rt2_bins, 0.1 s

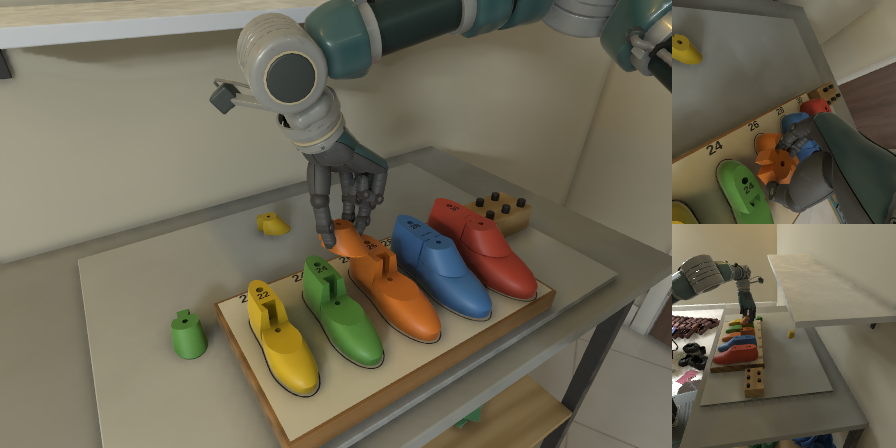R 486 -73 940, -21 13 -97, 23 -96 -18, 35, tips 15 19 124, 23 69 126, 5 69 125, -10 43 56, -22 42 51. Base. Camera 167 221 1226, 63 -56 -54, -67 -74 -1

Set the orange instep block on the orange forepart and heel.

0 117 121 128 131 127 109 201 128 128 128 128 128 128 128 128 128 128 128 128 128 128 128 128 128 128
